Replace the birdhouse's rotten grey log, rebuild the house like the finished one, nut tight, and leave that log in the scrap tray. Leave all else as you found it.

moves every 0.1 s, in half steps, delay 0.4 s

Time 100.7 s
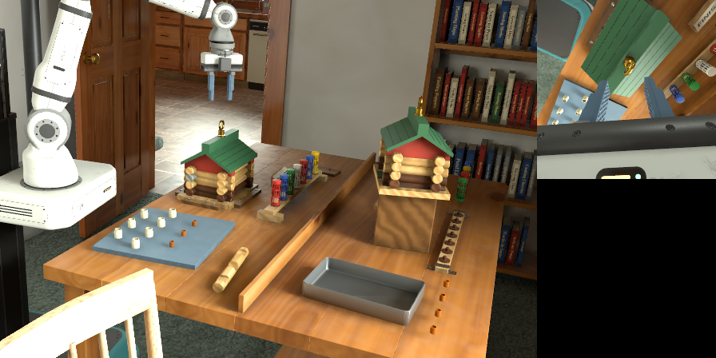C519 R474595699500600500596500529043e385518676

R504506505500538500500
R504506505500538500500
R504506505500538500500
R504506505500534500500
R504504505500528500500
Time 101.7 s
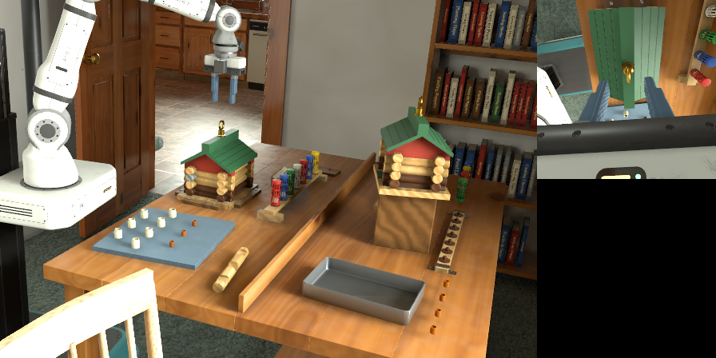C519 R476597702500600500594500465043e388519678

hold
R500504500
hold
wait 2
R498516492501498498500
R496532484501494498500
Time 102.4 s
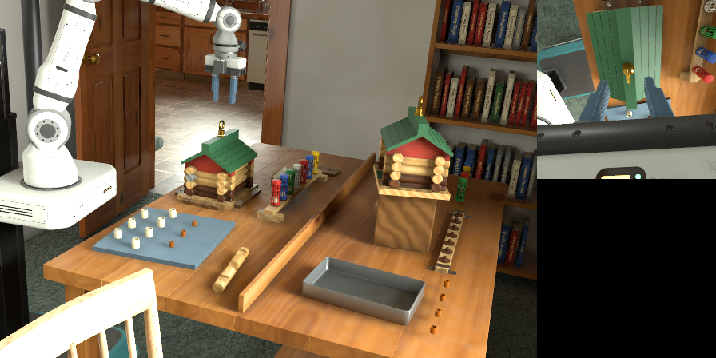C519 R476597702500600500593500462043e388519678

R495550481500494500500
R495562485500496500500
R497564494
R498556496500498500500
R498544499
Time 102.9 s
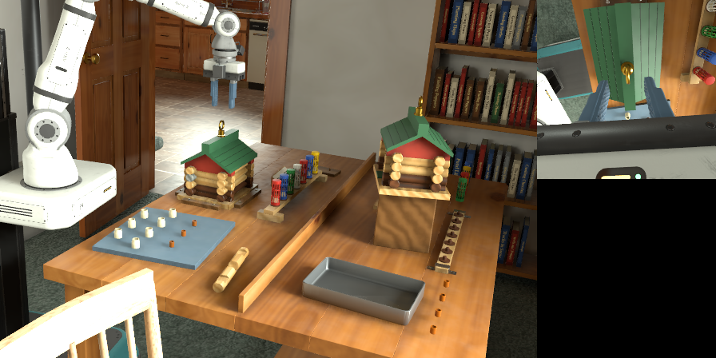C519 R475601700500600500594500465043e388519677

R500532500
R500516500
R500506500
hold
hold
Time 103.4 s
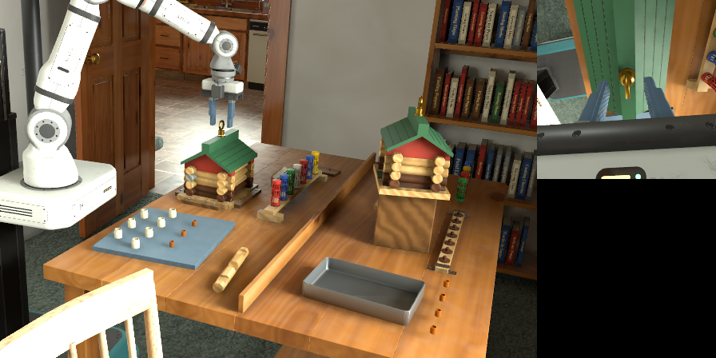C519 R475614698500600500594500466043e391520677

R500502500500500500460
R500502500500500500460
R500502500500500500460
R500502500500500500464
hold
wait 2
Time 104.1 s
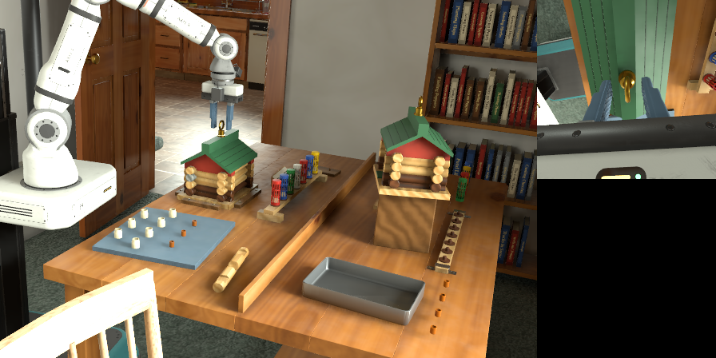C519 R475616698500600500594500466032e392520678

hold
R497502501500478500500
R497502501500436500500
R497502501500404500500
R497502501500390500500
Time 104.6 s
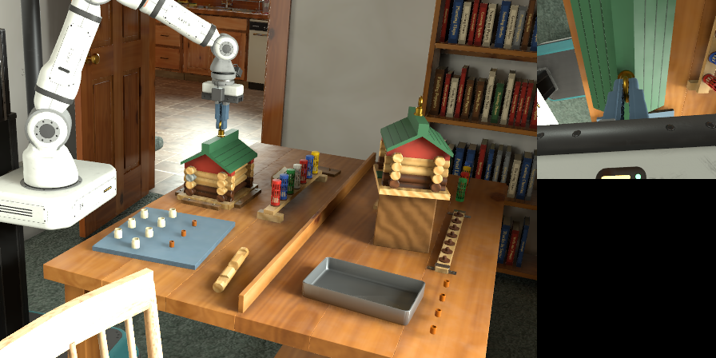C519 R475616698500600500594500466006e392520678

R497502501500388500500
R497500501500388500500
R497500501500388500500
R497500501500388500500
R497500501500388500500
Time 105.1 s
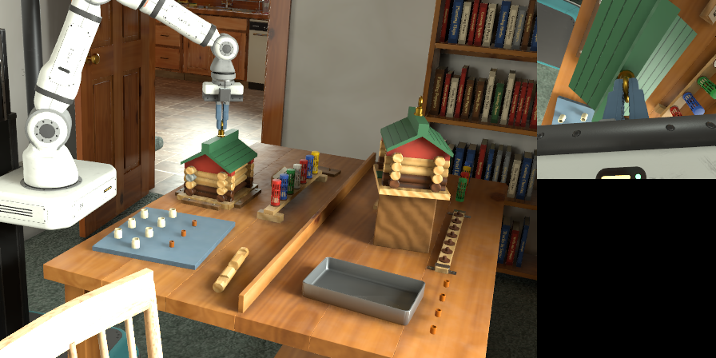C519 R475616698500600500595500531006e392520678

R498500499498388499500
R498500499498388499500
R498500499500388500500
R498500499501388498500
R498500499501390498500
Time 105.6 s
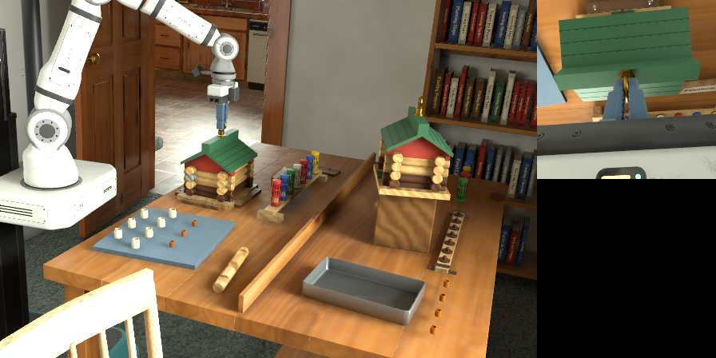C519 R475616698500600500528500596006e392520678

R498500499500390500500
R498500499501388498500
R498500499501388498500
R498500499500390500500
R498500499500390500500
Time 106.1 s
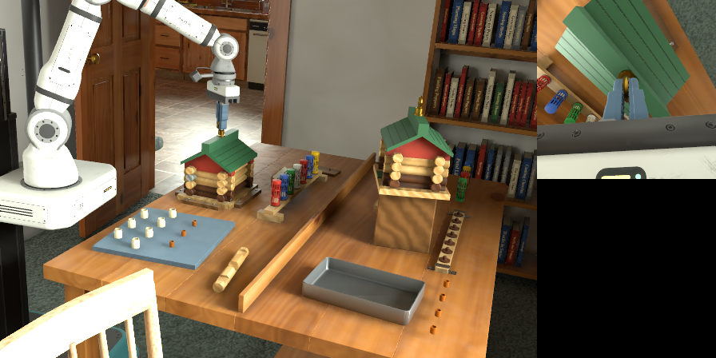C519 R475615698500600500437500578006e392520678

R498500499500390500500
R498500499500390500500
R498500499500390500500
R498500499500390500500
R498500499500390500500
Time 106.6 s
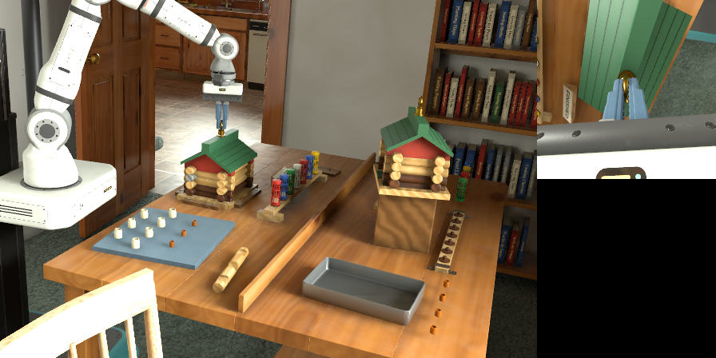C519 R475615698500600500400500492006e392520678

R498500499500390500500
R498500499500388500500
R498500499500412500500
R500500500500454500500
hold
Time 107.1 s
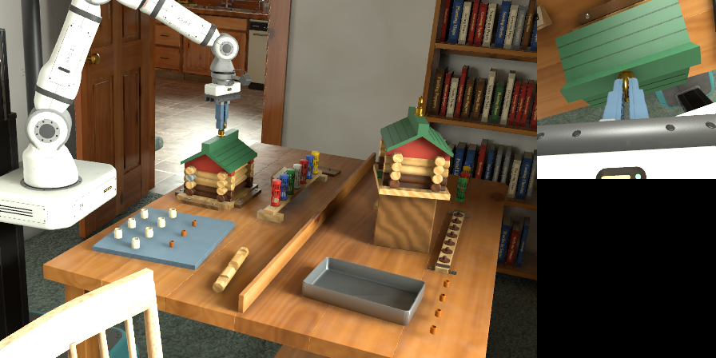C519 R475615698500600500450500413006e392520678

hold
hold
hold
hold
R500498500
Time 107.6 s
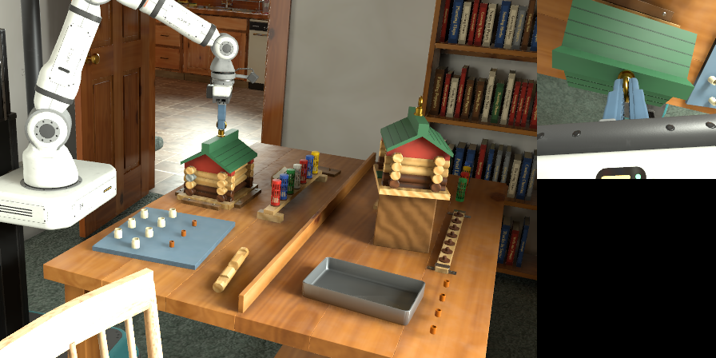C519 R475615698500600500497500400006e392520678

hold
hold
R500498500500500500538
hold
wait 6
R500502500500524500500
